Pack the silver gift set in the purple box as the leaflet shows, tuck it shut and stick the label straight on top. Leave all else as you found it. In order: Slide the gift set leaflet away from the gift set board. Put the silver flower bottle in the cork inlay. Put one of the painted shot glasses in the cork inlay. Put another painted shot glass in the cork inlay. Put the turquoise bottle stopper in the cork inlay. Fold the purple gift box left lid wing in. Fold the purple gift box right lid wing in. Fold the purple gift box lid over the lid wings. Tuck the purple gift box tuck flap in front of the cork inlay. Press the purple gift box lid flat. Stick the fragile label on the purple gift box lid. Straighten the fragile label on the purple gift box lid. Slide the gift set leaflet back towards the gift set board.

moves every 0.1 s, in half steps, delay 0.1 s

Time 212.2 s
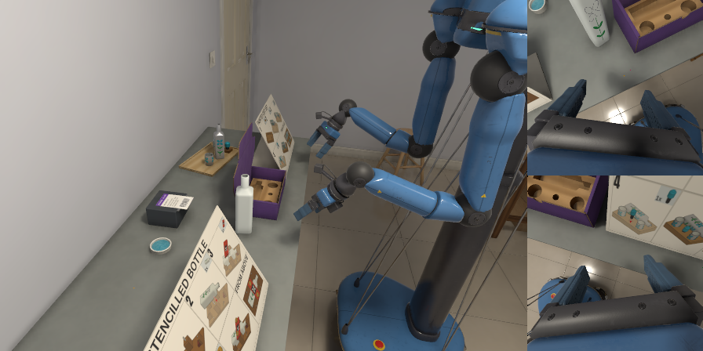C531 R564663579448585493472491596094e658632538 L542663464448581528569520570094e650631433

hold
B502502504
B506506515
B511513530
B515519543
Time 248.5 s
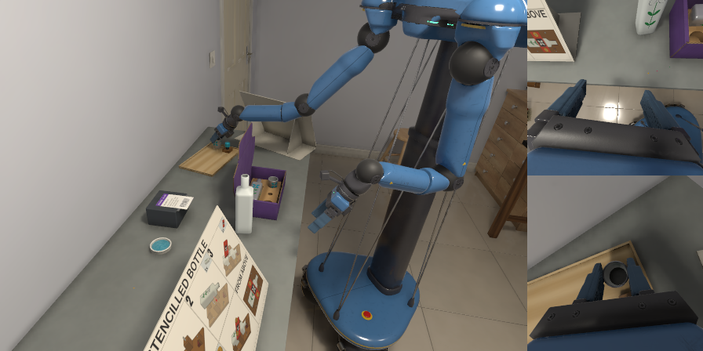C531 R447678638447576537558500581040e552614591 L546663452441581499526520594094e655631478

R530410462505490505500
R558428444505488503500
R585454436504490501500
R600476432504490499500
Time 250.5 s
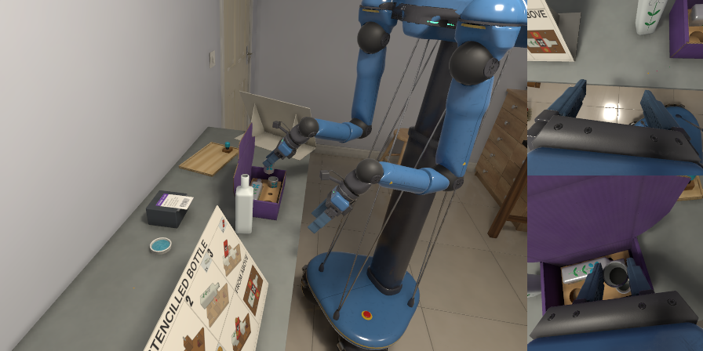C531 R511661541438576519526497596040e611632579 L546663452441581499526520594094e655631478

R493516374494490501500
R493512388496490501500
R495510413496492499500
R498506451
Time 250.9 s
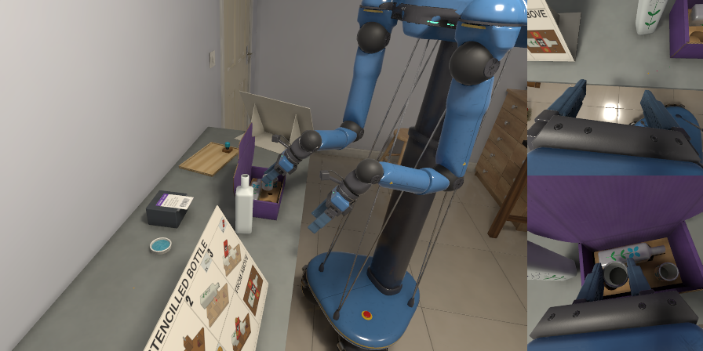C531 R510665514437576513519500598040e598632567 L546663452441581499526520594094e655631478

R500500484498498500500
hold
R500498500
R500504500
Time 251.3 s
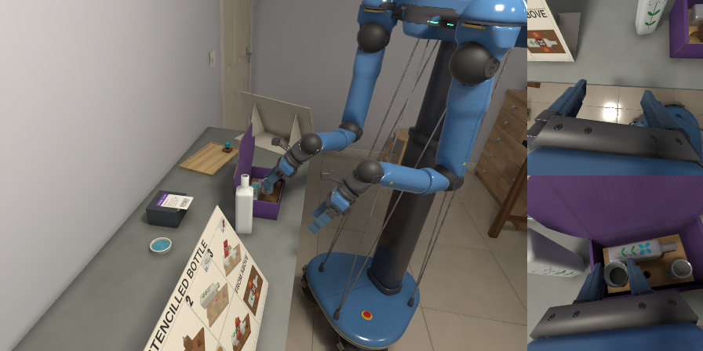C531 R510665512437576511519501598040e597632566 L547663452441581499526520594094e655631478

R502524500
R504546499
R504552499
R502548501
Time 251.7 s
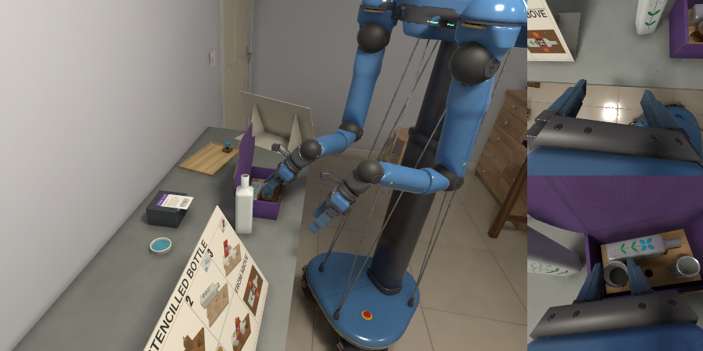C531 R510672512437576512519501598040e598632567 L546663452441581499526520594094e655631478

R500540502
R500532502
R500528500
R500526500500500500510
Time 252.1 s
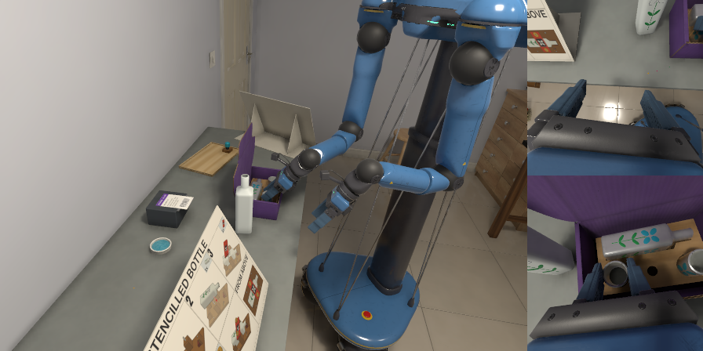C531 R510680512436576512519501598040e598632567 L547663452441581499526520594094e655631478

R500514500
R502504500
hold
R500500500
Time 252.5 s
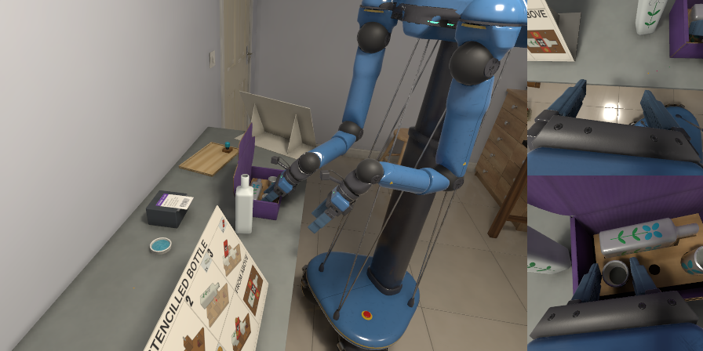C531 R510683512437576512519501598050e598632567 L547663452441581499526520594094e655631478

hold
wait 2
R500466500
R500438506
R503440536502504500500
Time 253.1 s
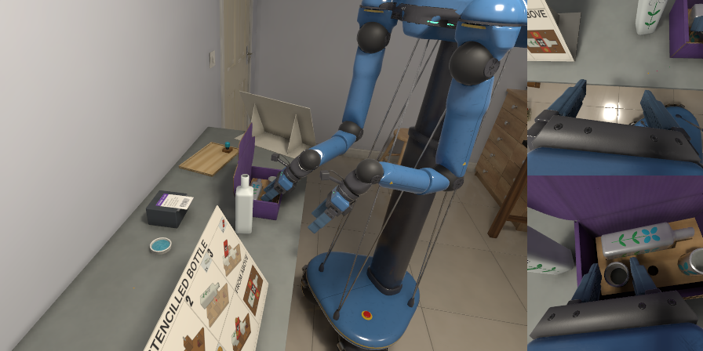C531 R510676512436576511519501598050e598632568 L546663452441581499526520594094e655631478

R505456571501508498500
R506472598501512498500
R508486615502514500500
R508490622502514500500
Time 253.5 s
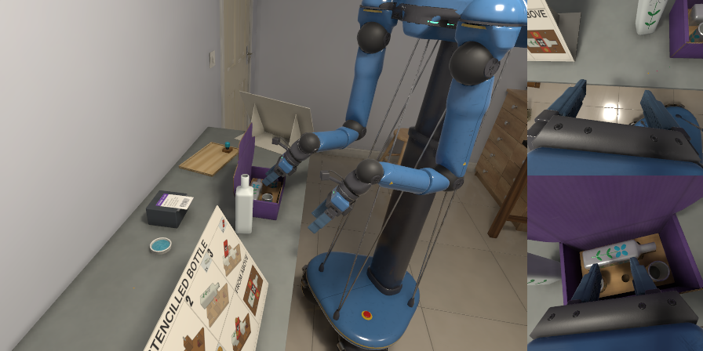C531 R511670529439577516525500597050e603632574 L546663452441581499526520594094e655631478

R506492622504514499500
R506494622503514497500
R504494623501512498500
R499496622502512500500
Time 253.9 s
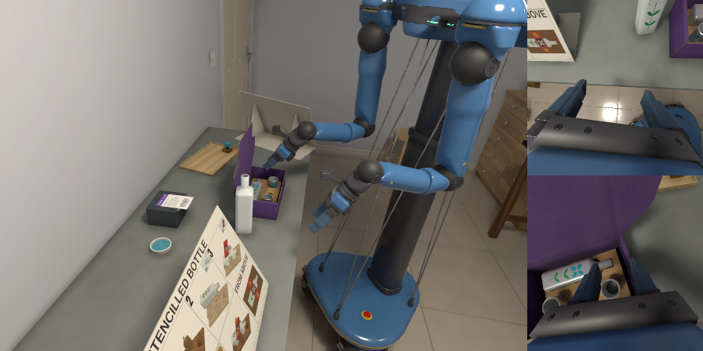C531 R513668560442578523535498594050e618631581 L547663452441581499526520594094e655631478

R493498621504514499500
R480498620502514500500
R467496617502514501500
R451498611502514501500
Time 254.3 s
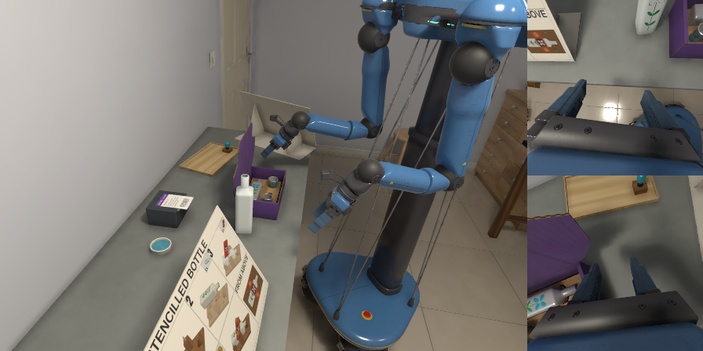C531 R510667583445579529543497590050e621631578 L547663452441581499526520594094e655631478

R434498601502514501500
R420498594500514502500
R413498588500514502500
R409498582500514502500
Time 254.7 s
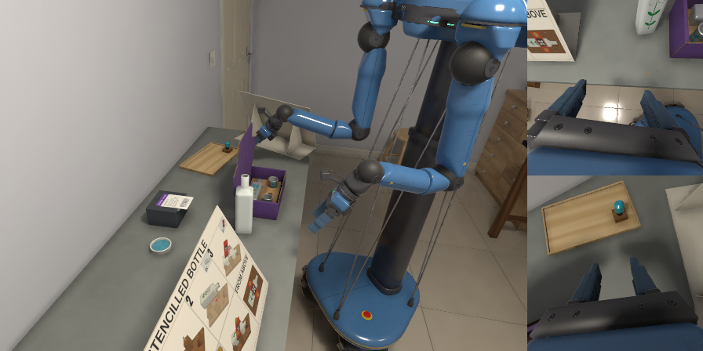C531 R496667605447578534552498585050e608632574 L547663452441581499526520594094e655631478

R407498581500512502500
R404498579499512502500
R407500575499512504500
R419500563501512504500
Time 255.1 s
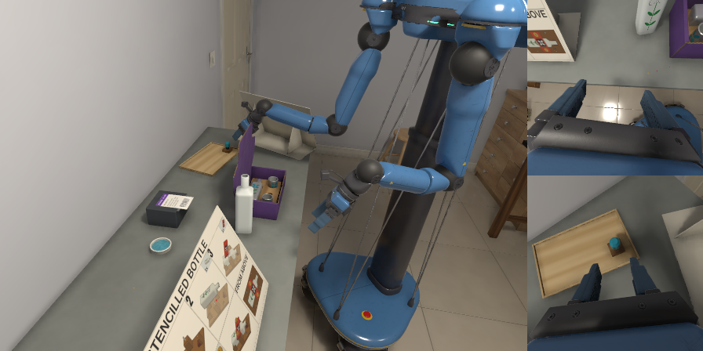C531 R475667622450577539560499580050e585630579 L547663452441581499526520594094e655631478

R436500549500510502500
R464498528
hold
hold
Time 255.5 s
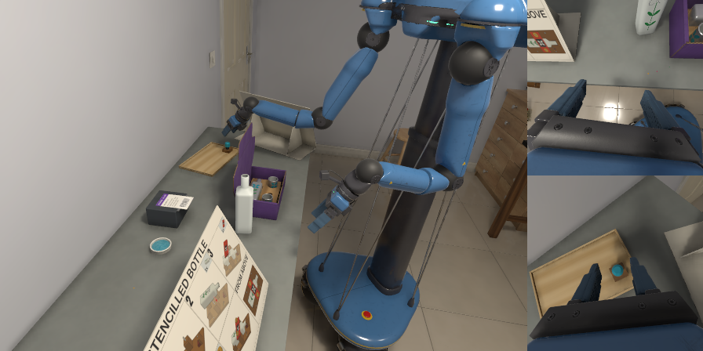C531 R464667631451577541565500576050e570625584 L546663452441581499526520594094e655631478

hold
hold
hold
R493526504498502500500
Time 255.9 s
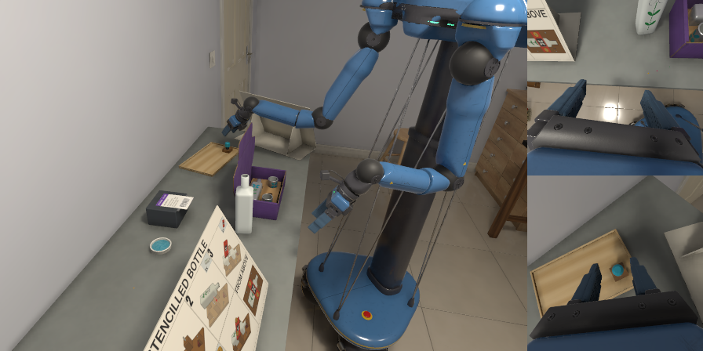C531 R464667631451577542564500576050e570625584 L547663452441581499526520594094e655631478

R490550509
R490554509
R491550506500500500460
R491548506500500500460
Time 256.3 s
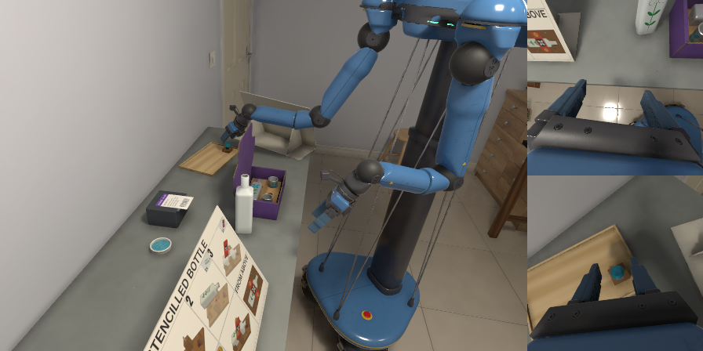C531 R462679633451577541565500576050e567624585 L546663452441581499526520594094e655631478

R493542506500500500460
R497524503
R499506502500500502461
R502500500
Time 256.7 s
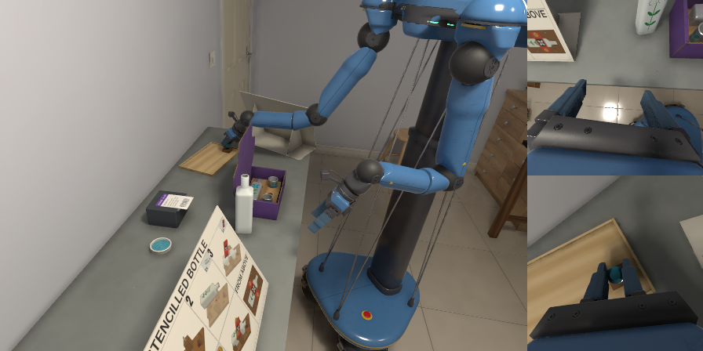C531 R461684634451577542565500576025e564623586 L546663452441581499526520594094e655631478

R502500500500500500500
hold
hold
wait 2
R500468500
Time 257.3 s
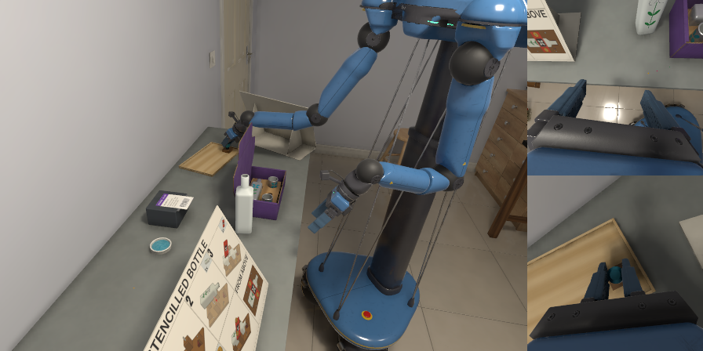C531 R461684634451577542565500576025e565623586 L547663452441581499526520594094e655631478

R505440497
R531440474500494500500
R559454448500488498500
R576466432502486500500
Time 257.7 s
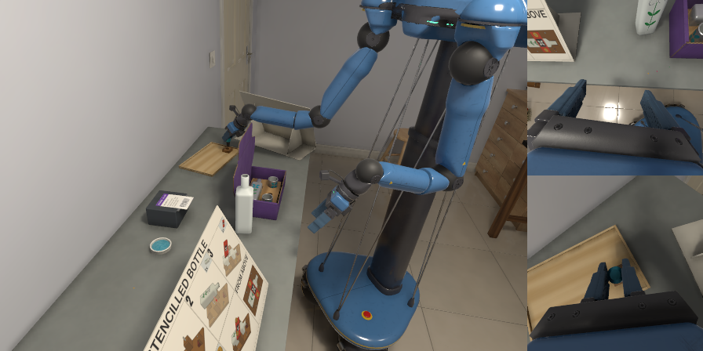C531 R464675631450577540564501577025e570625584 L546663452441581499526520594094e655631478

R584474422502486500500
R587480421501486498500
R585482419500486498500
R583484418500486498500
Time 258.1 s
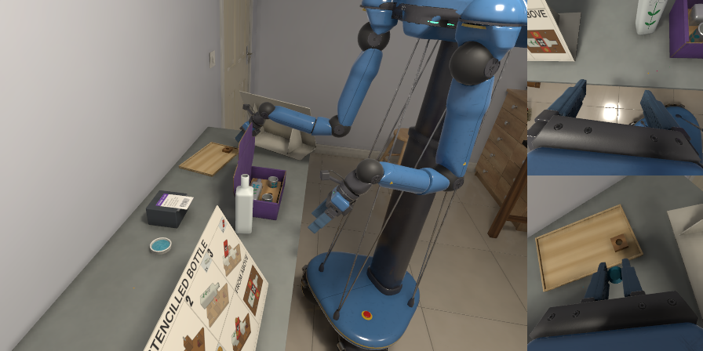C531 R482668615447577536555499583025e591631577 L547663452441581499526520594094e655631478

R582482416500486500500
R579482410500486500500
R571482406500484498500
R559484399500484498500
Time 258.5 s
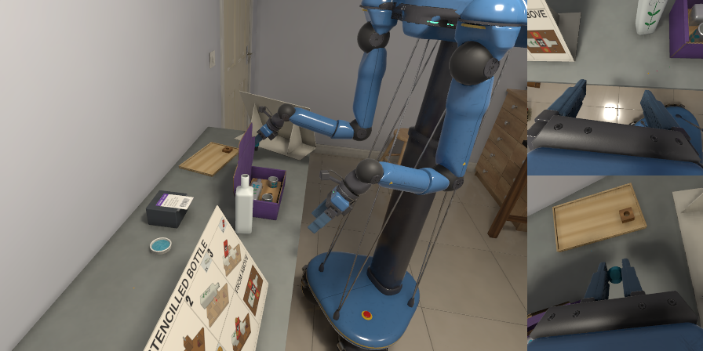C531 R502664593443577529545499589025e616632574 L547663452441581499526520594094e655631478

R547486391500486500500
R533490385498486500500
R520496382498484500500
R511502378498484500500
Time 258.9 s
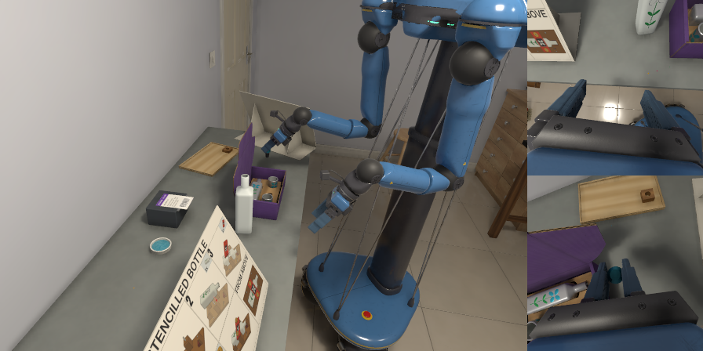C531 R510661572441577524536499593025e621631579 L547663452441581499526520594094e655631478

R506508377498484500500
R504516377498484500500
R504520382498486500500
R502520399498488500500
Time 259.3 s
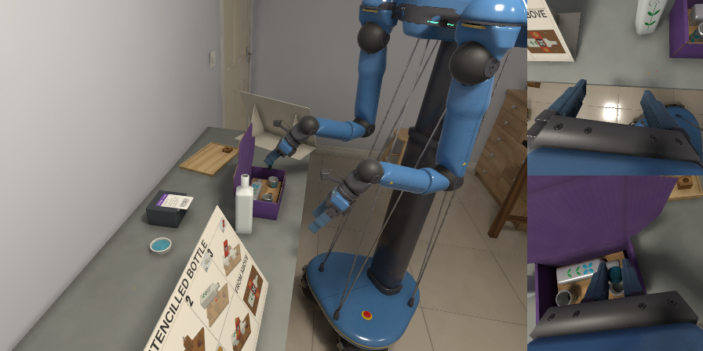C531 R512663543437576516524499597025e611632580 L546663452441581499526520594094e655631478

R501518419498490499500
R501512452
R501504485500496500500
hold
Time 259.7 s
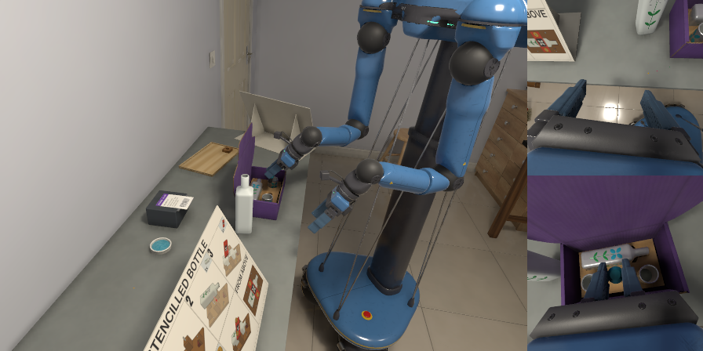C531 R513666529437577512519500598025e606632577 L546663452441581499526520594094e655631478

hold
hold
hold
R501524498
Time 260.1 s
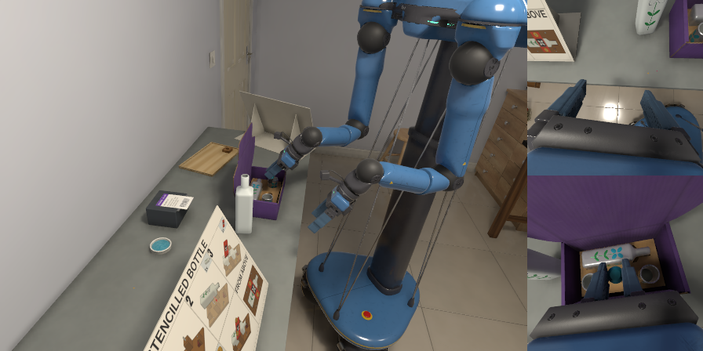C531 R513666529437577511518500598025e607632577 L547663452441581499526520594094e655631478

R504548499
R504552501
R502548500498500500500
R502540500
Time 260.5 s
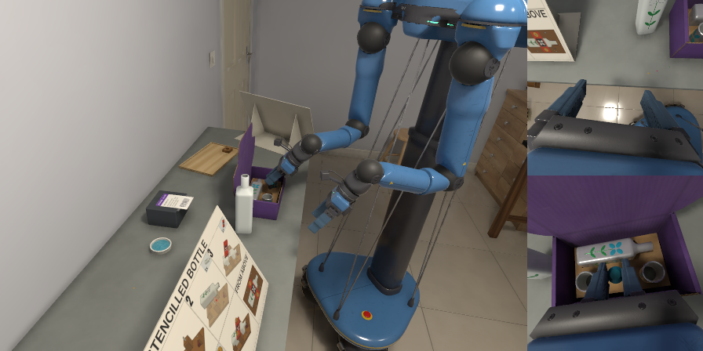C531 R513674529437577512518500598025e607632578 L546663452441581499526520594094e655631478

R500532500
R500528500
R500526500500500500510
R502514500
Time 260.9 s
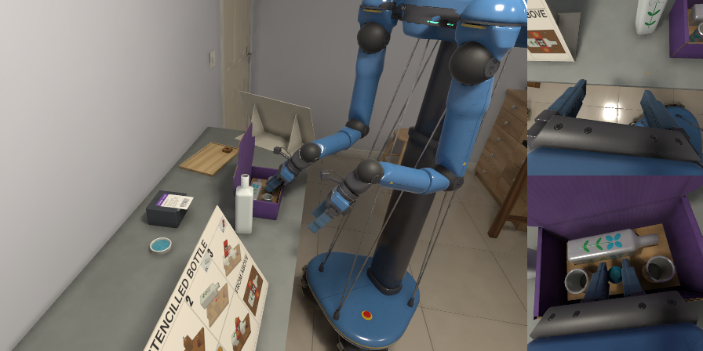C531 R513682529437577511518501598025e607632578 L546663452441581499526520594094e655631478

hold
hold
R500500500
hold
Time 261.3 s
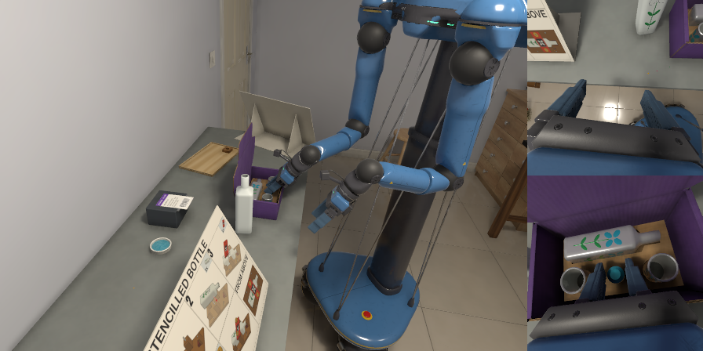C531 R513684529436576511518501598035e607632578 L546663452441581499526520594094e655631478

hold
hold
R500470500
R498440500
R485428499
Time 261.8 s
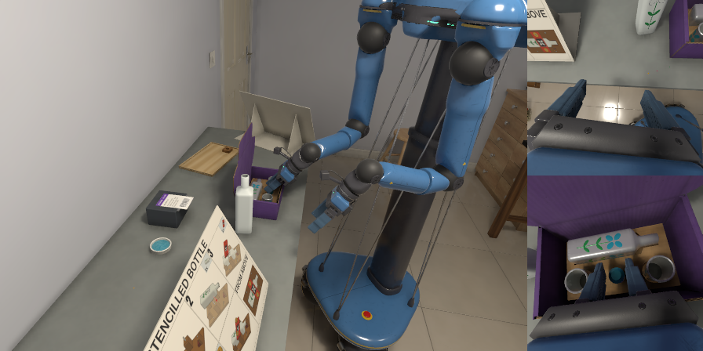C531 R513677528437577511518501598035e607632578 L546663452441581499526520594094e655631478

R472430497500500500485
R461442493
R457456492
R472474497
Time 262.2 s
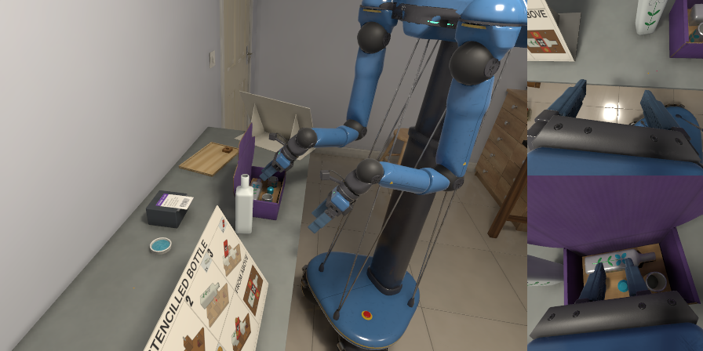C531 R505665527437577511518501598034e602632573 L547663452441581499526520594094e655631478

hold
hold
hold
hold
